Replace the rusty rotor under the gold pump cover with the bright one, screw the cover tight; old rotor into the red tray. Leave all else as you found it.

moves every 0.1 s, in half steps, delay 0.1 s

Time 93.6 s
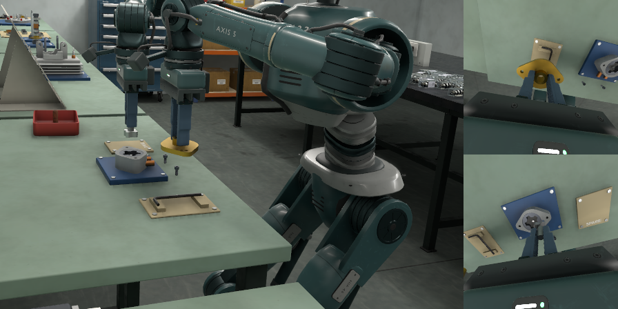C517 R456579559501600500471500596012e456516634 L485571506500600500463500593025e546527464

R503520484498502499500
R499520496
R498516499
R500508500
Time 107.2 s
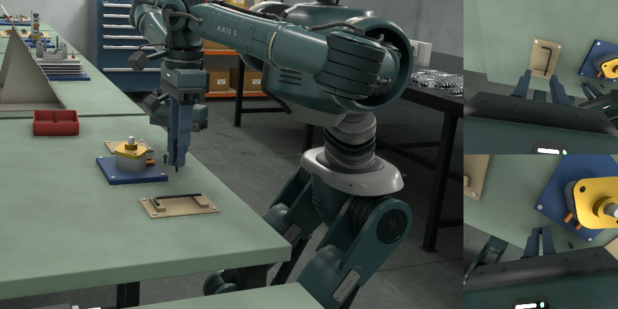C517 R481596554500600500408500538009e456524622 L485571506500600500463500593038e546527464

R477432492
R457448485
R434472477501498498500
R425490472
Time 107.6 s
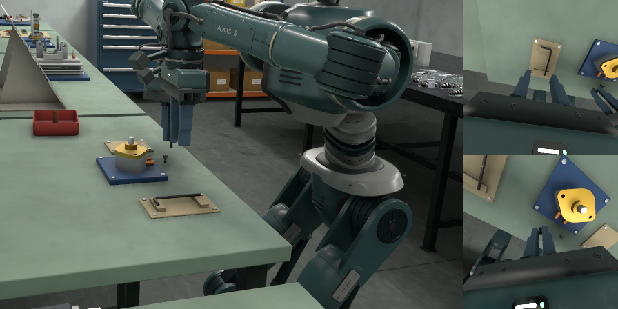C517 R474582551500600500408500538009e457519623 L485571506500600500463500593038e546527464

R433502474
R448508480
R470514489 L500500500
R489516496
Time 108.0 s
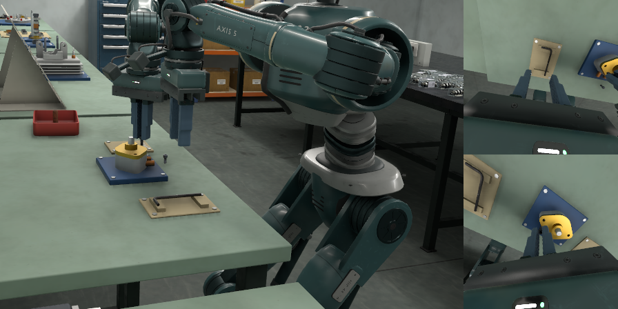C517 R462582547501600500407501538009e457521621 L485571506500600500463500593038e546527464

R498510499
R500504500
hold
hold
hold
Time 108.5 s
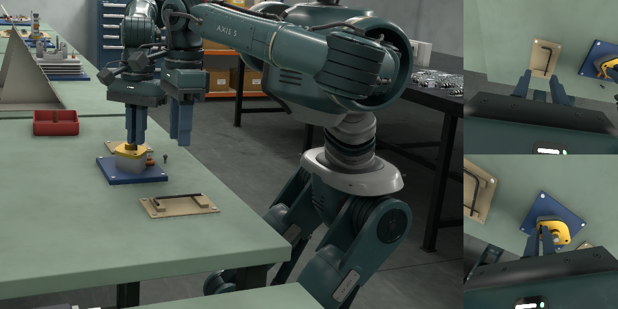C517 R460585546500600500407500538009e457522620 L485571506500600500463500593038e546527464

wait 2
R500508500
R498514499
R498516499
R500514500
R500512500
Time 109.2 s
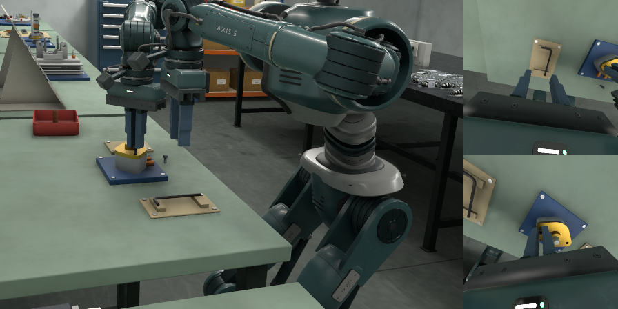C517 R460587546500600500407500538009e457523620 L485571506500600500463500593038e546527464

R500510500e501500498
R500508500e501498498
Re501498498
hold
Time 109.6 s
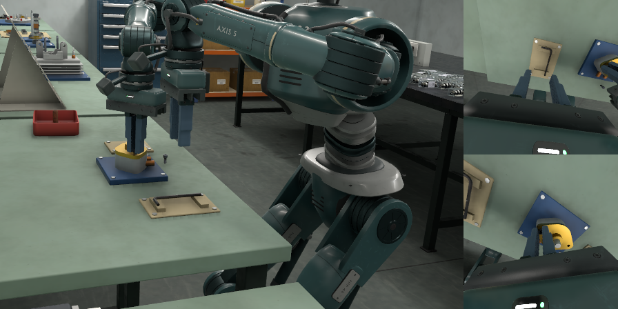C517 R460589546500600500407500538009e457524620 L485571506500600500463500593038e546527464

hold
R500502500499532502500
R500502500499566502500
R500502500500588500500
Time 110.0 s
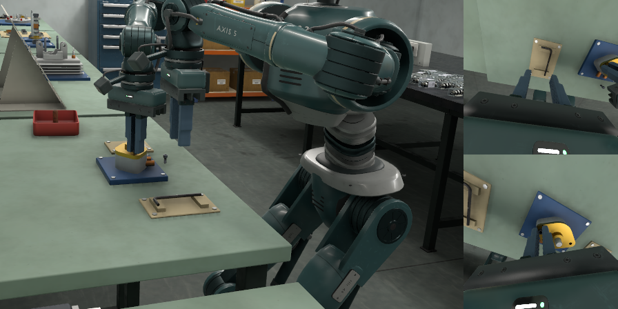C517 R460589546499600500415500552009e457523620 L485571506500600500463500593038e546527464

R500502500500600500500
R500502500500608500500e503488497
R500502500498610499500
R500502500498608499500
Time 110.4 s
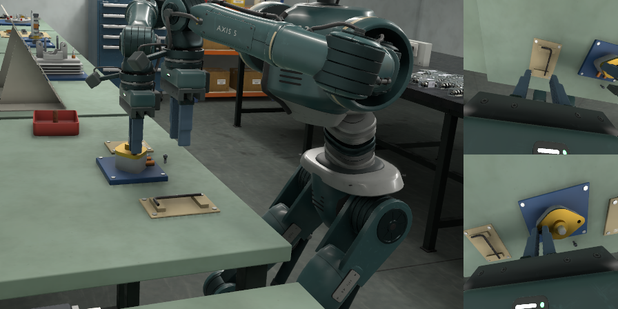C517 R460589546500600500473500596009e457521620 L485571506500600500463500593038e546527464

R500502500500608500500e506482496
R500500500500608500500
R500500500500610500500
R501500498500608500500
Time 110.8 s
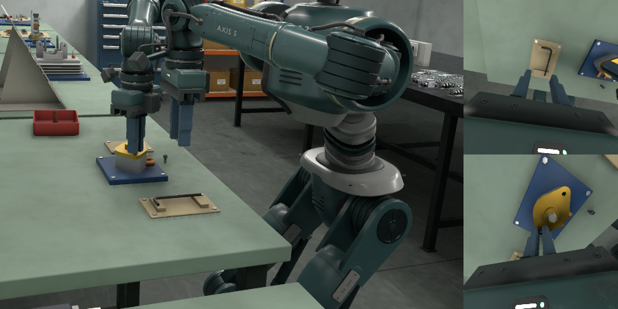C517 R460589547500600500552500586009e458518619 L485571506500600500463500593038e546527464

R501500498500608500500
R501500498500610500500
R501500498499608502500e508480494
R501500498499608502500
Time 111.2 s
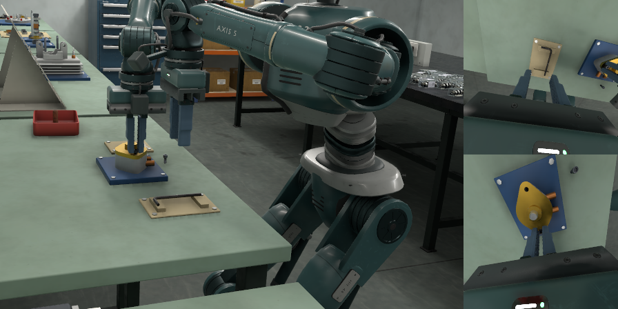C517 R460589547500600501599500511009e460514618 L485571506500600500463500593038e546527464

R501500498497608501500
R501500498498608499500e511476493
R499500497500610500500
R499500497500610500500
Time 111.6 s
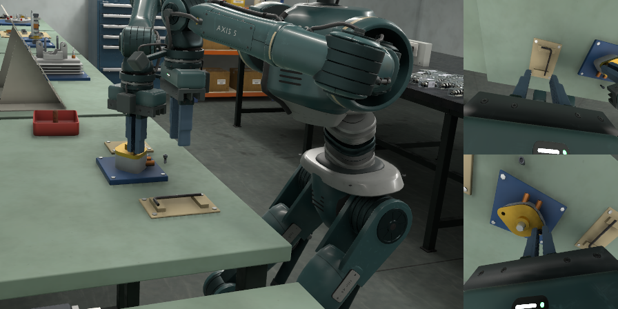C517 R460589547500600500576500435009e462509617 L485571506500600500463500593038e546527464

R499500497499608502500
R498500499499608502500
R498500499500608500500
R498500499500610500500
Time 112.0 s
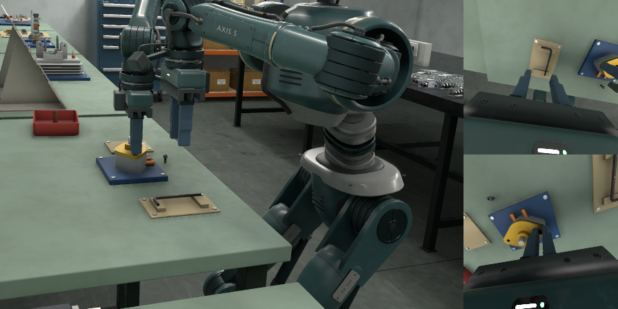C517 R460589547501600500506500400009e465505615 L485571506500600500463500593038e546527464

R498500499499608502500
R498500499499608502500e524470485
R500500500499606502500
R500500500500596500500
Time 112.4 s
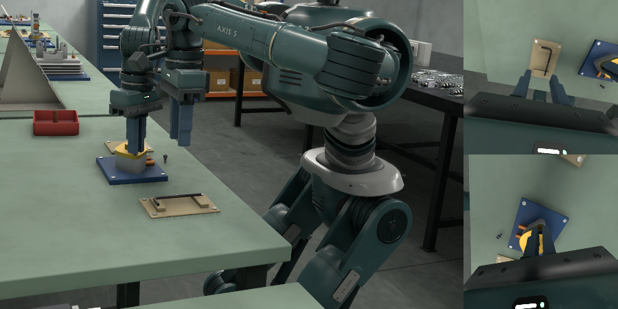C517 R460589546500600500439500421009e468501613 L485571506500600500463500593038e546527464

R500500500500578500500
R500500500500544500500
R500500500500516500500
hold
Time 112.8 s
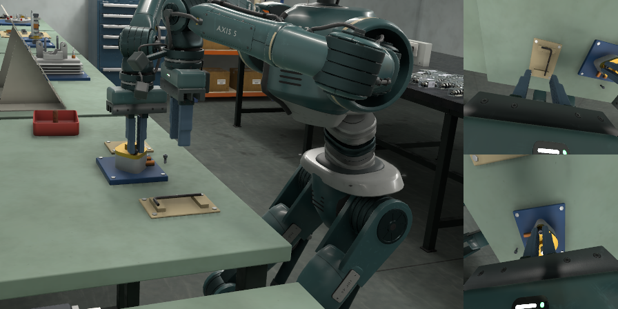C517 R460589546500600500410500457009e471497610 L485571506500600500463500593038e546527464

hold
R500500500500468500510
R500500500500432500507
R500500500500410500500
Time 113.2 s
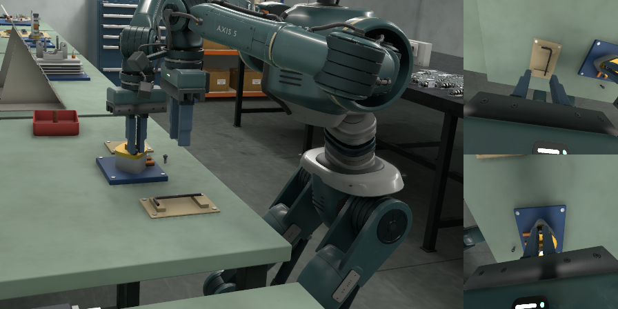C517 R460589546500600500418500442013e471498611 L485571506500600500463500593038e546527464

R499500502500396500500
R500500500500390500500
R500500500500390500500
R500502500502390501500
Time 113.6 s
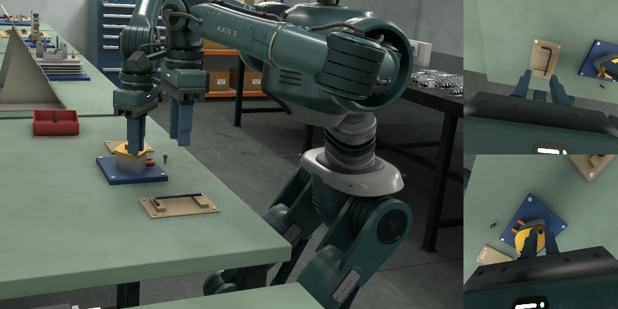C517 R460589546500600500482500402016e466503614 L485571506500600500463500593038e546527464

R500502500502388501500
R500500500500390500500e488518509
R500500500500390500500
R500500500500388500500
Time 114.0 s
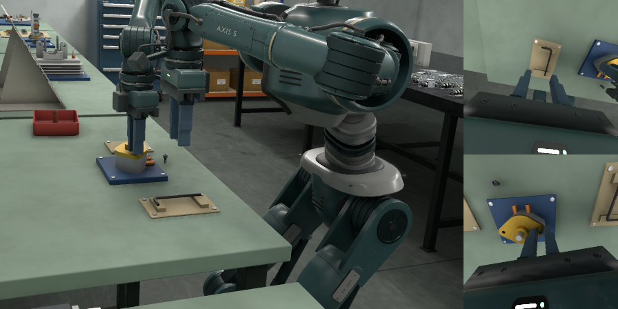C517 R460589546500600500560500420016e463508616 L485571506500600500463500593038e546527464

R500500500500390500500
R499500502500390500500
R500500500500388500500
R500500500501388498500e494516500
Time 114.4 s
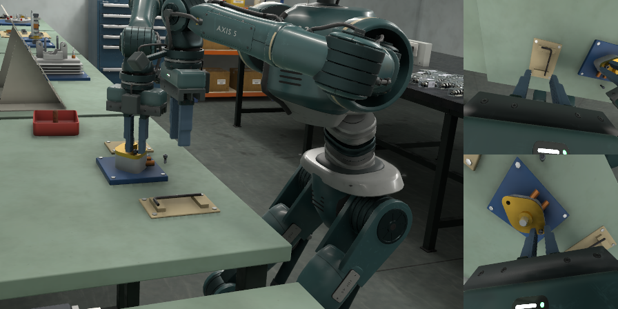C517 R460589547500600500600500491016e460513618 L485571506500600500463500593038e546527464

R500500500500390500500
R500500500500390500500
R500502500500388500500
R500502500500390500500
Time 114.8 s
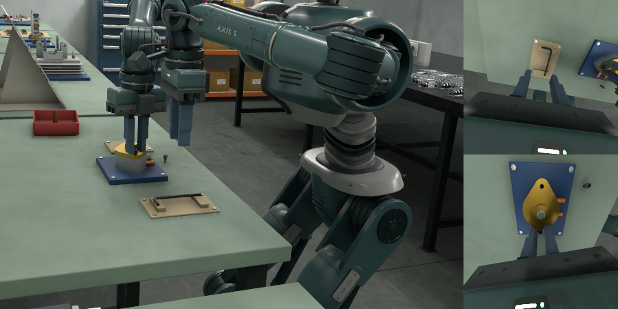C517 R460589547500600500566500575016e458518619 L485571506500600500463500593038e546527464

R500500500500388500500
R500500500502388501500e498508499
R500500500500390500500
R500500500500390500500
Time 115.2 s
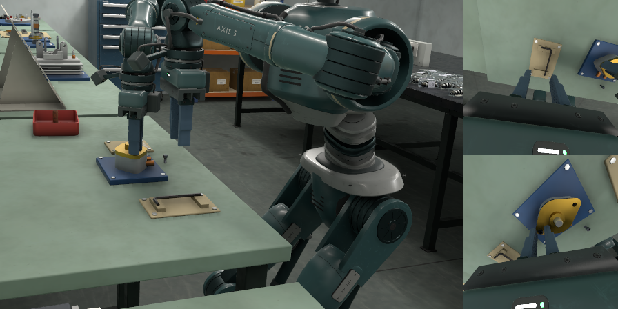C517 R460589546500600500499500600016e458520620 L485571506500600500463500593038e546527464

R500500500500390500500
R500500500500388500500
R500500500500392500500
R500500500502402501500e500504500
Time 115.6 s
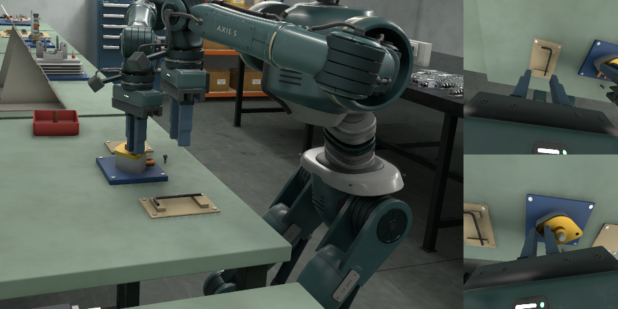C517 R460589547500600500426500567016e457523620 L485571506500600500463500593038e546527464

R500500500502426501485
R500500500500486500500
R500500500500548500500
R500500500500586500500
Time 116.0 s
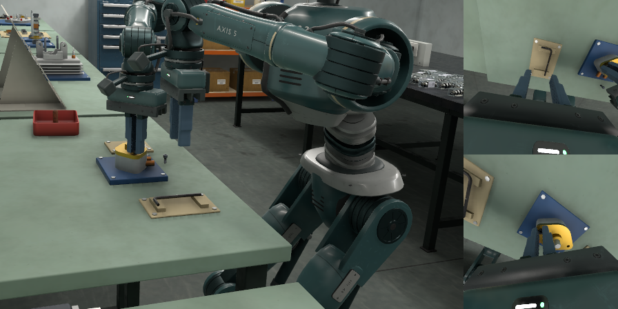C517 R460589547500600500409500541009e457524620 L485571506500600500463500593038e546527464

R500500500500604500500
R500500500500610500500e504482499
R500500500500612500500
R500500500500612500500
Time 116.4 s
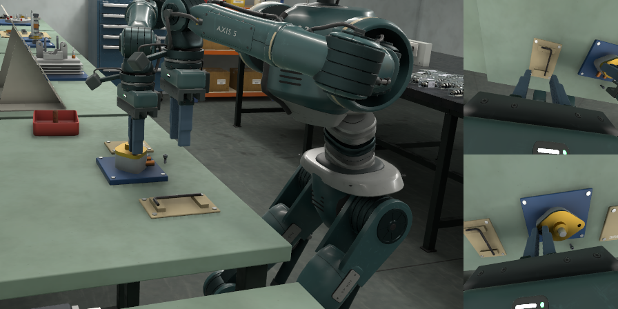C517 R460589547500600500473500596009e458521620 L485571506500600500463500593038e546527464

R500500500499612502500
R500500500499610502500
R500500500500610500500
R500500500500612500500e506482496
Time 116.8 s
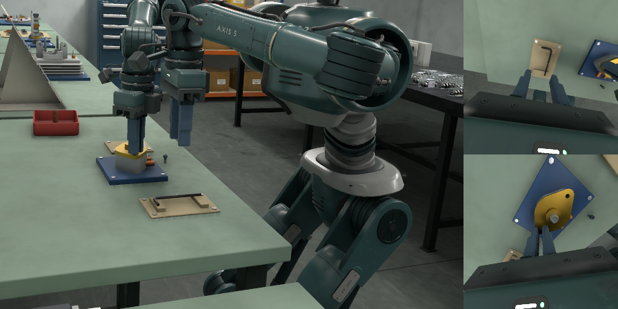C517 R460589546500600500544500590009e458519619 L485571506500600500463500593038e546527464

R500500500500612500500
R500500500500612500500
R500500500500610500500
R500500500499610502500
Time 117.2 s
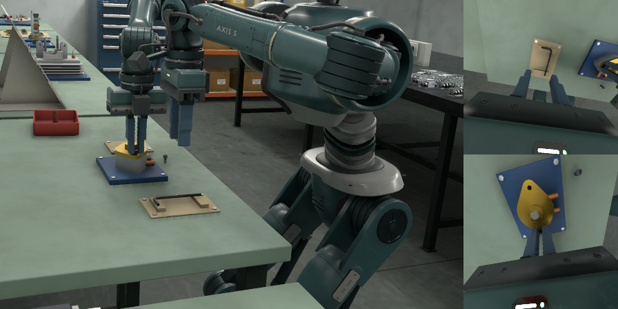C517 R460589546500600500598500518009e459515618 L485571506500600500463500593038e546527464

R500500500499610502500e510476495
R500500500500610500500
R500500500500612500500
R500500500500612500500
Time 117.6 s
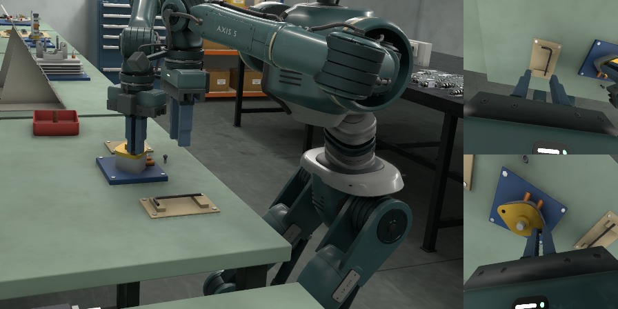C517 R460589546500600500585500448009e461512617 L485571506500600500463500593038e546527464

R500500500500612500500e513474492
R500500500500612500500
R500500500500610500500
R500500500500610500500
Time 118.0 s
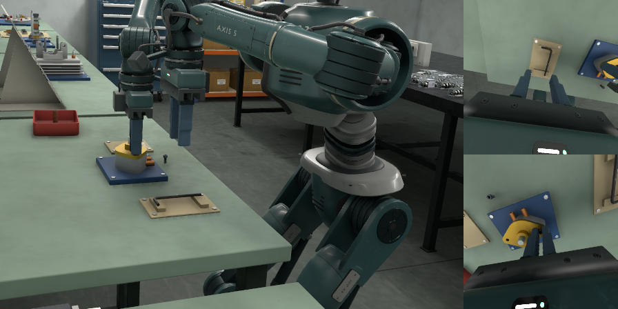C517 R460589546501600500509500400009e464506615 L485571506500600500463500593038e546527464

R500500500499612502500
R500500500499612502500
R500500500500608500500
R500500500500598500500
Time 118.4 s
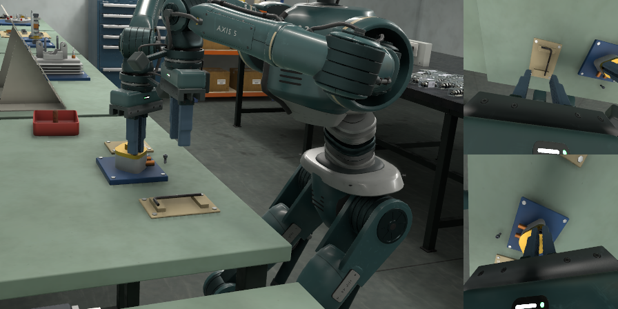C517 R460589546500600500440500420009e467502613 L485571506500600500463500593038e546527464

R500500500500580500500
R500500500500546500500
R500500500500516500500
hold
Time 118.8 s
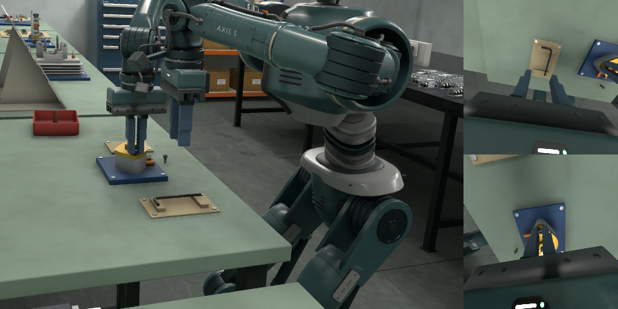C517 R460589546500600500410500457009e470498611 L485571506500600500463500593038e546527464

hold
R500500500500468500510
R500500500500432500508
R500500500500408500500
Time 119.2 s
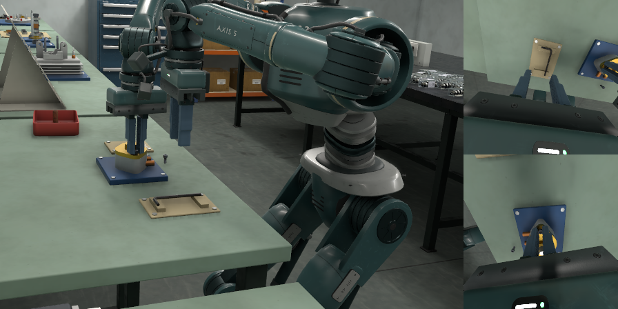C517 R460589546500600500423500436017e469500612 L485571506500600500463500593038e546527464

R500500500500396500500e484520509
R500500500500390500500
R501500498500390500500
R500500500500390500500
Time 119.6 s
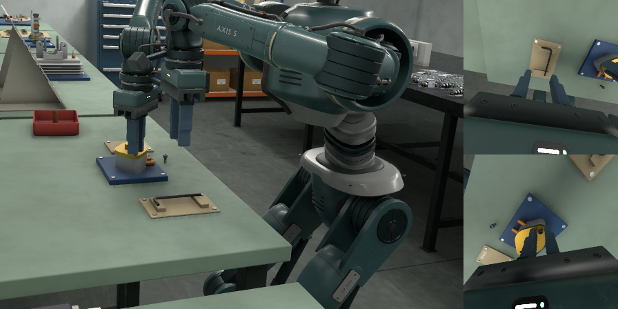C517 R460589546500600500492500400017e465505615 L485571506500600500463500593038e546527464

R500500500500390500500
R500500500502388501500
R500500500502388501500
R500502500500388500500
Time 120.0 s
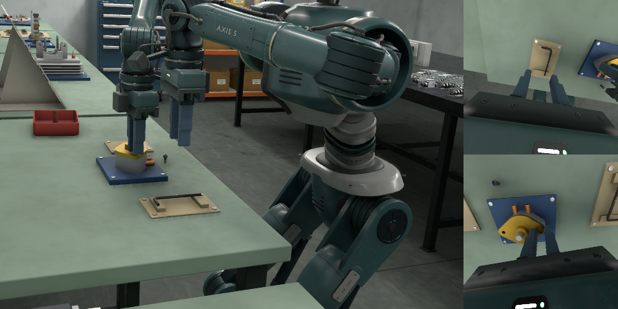C517 R460589546500600500561500420017e462509616 L485571506500600500463500593038e546527464

R500502500500390500500e492516506
R500500500500390500500
R500500500500390500500
R500500500501388498500
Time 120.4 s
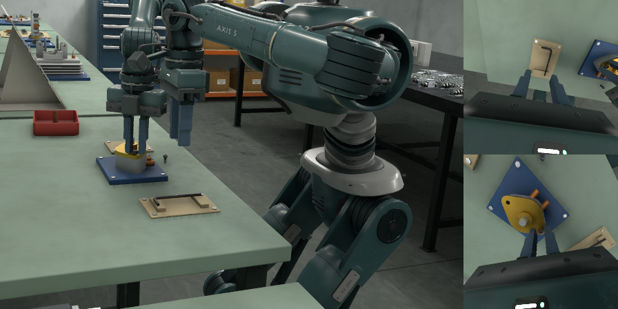C517 R460589546500600500600500491017e460513618 L485571506500600500463500593038e546527464

R500500500501388498500
R500500500500388500500e496510505
R500500500500388500500
R500500500500390500500
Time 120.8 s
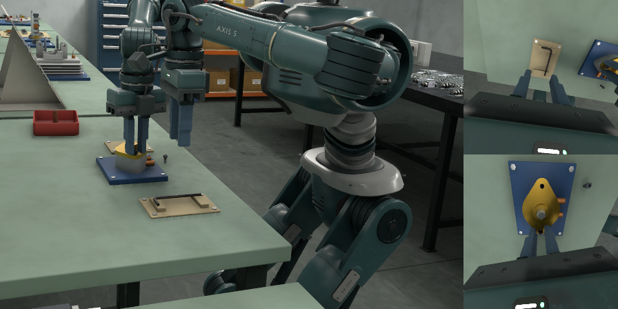C517 R460590546500600500574500568017e459517619 L485571506500600500463500593038e546527464

R500500500500388500500
R500500500500388500500
R500500500500390500500
R500502500500388500500
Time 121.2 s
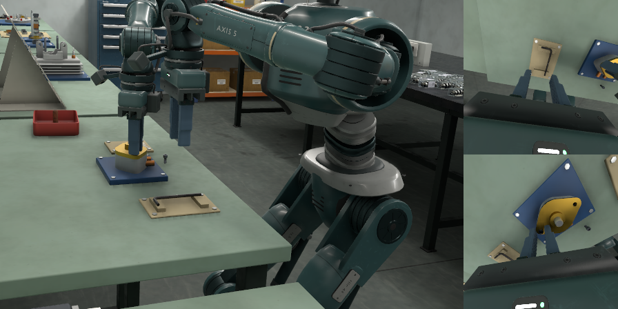C517 R460589546500600500500500600017e458521620 L485571506500600500463500593038e546527464

R500500500500388500500e498508499
R500500500500390500500
R500500500500392500500
R500500500500402500500
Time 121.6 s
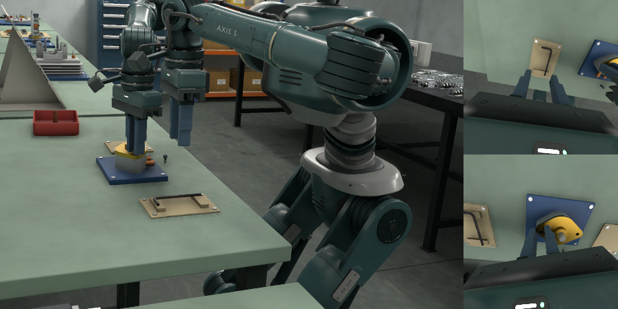C517 R460590546500600500426500567017e457523620 L485571506500600500463500593038e546527464

R500500500500426500484
R500500500500486500500
R499500502500548500500
R500500500500586500500e503484497
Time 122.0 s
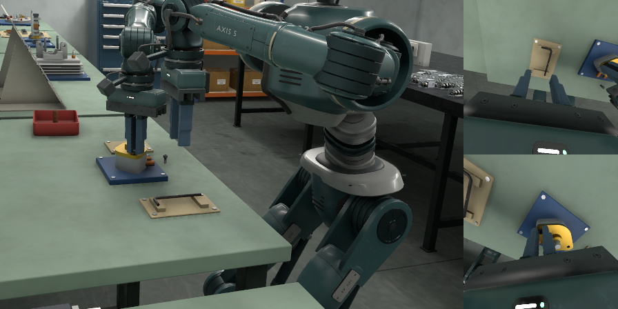C517 R460589546500600500409500541009e457525620 L485571506500600500463500593038e546527464

R500500500500604500500
R500500500500610500500
R500500500500612500500
R500500500500612500500
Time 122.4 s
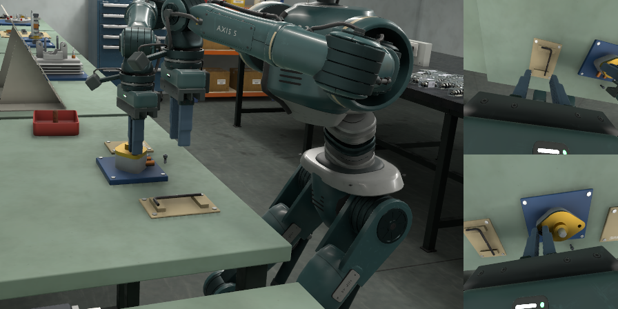C517 R460590546500600500473500596009e457522620 L485571506500600500463500593038e546527464

R500500500500612500500
R500500500500610500500e506482496
R500500500500610500500
R500500500500612500500
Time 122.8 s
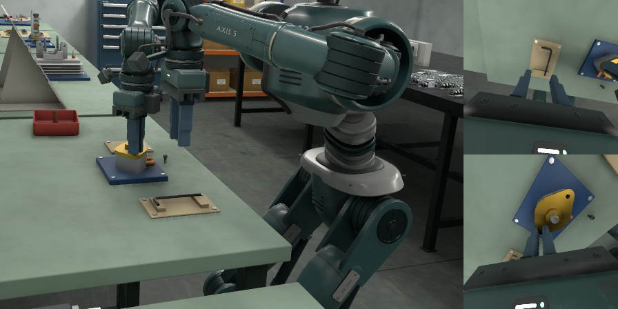C517 R460590547500600500553500585009e458519619 L485571506500600500463500593038e546527464

R500500500500612500500
R500500500500612500500
R500500500500612500500e508478494
R500500500500610500500
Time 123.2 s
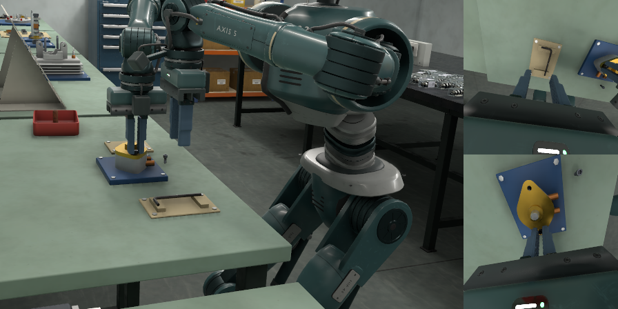C517 R460590547500600500598500518009e459515618 L485571506500600500463500593038e546527464

R500500500500610500500
R500500500500612500500
R500500500500612500500
R500500500500612500500e512476491
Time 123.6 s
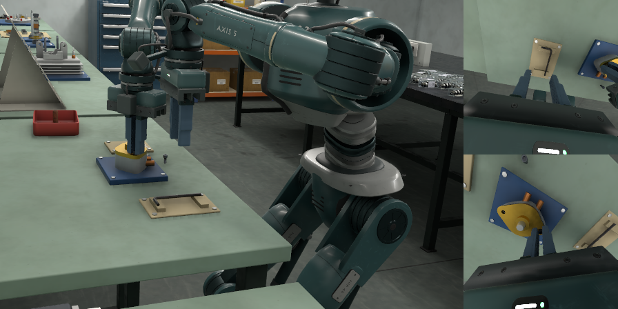C517 R460590547500600500579500439009e461512617 L485571506500600500463500593038e546527464

R500500500500610500500
R500500500500610500500
R500500500500612500500
R500500500500610500500
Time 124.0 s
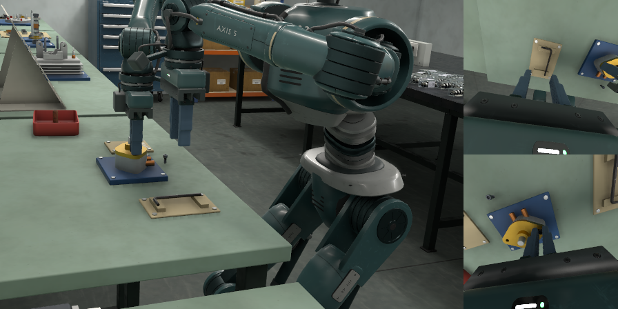C517 R460590546501600500508500400009e464507616 L485571506500600500463500593038e546527464

R500500500502612501500
R500500500502612501500e522472484
R500500500500608500500
R500500500500598500500
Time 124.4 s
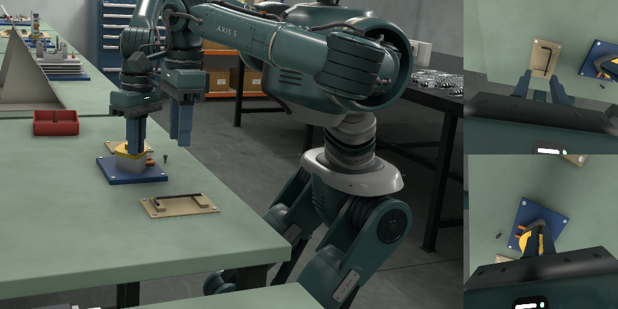C517 R460590546500600500440500420009e467503614 L485571506500600500463500593038e546527464

R500500500500580500500
R499500502500546500500
hold
hold
